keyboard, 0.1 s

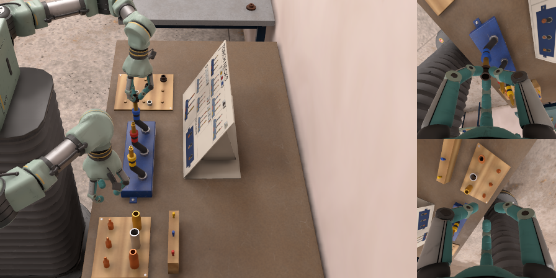R -232 1116 876, 0 100 0, -100 0 -3, 34, tips 0 -26 147, 22 13 146, -22 13 146. L -200 1171 1320, -10 98 -16, 99 11 3, 14, tips 0 13 146, 14 -8 146, -14 -8 146. Base. Camera 1375, 2 72 69, 100 -3 0

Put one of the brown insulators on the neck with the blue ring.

L> f2 x14
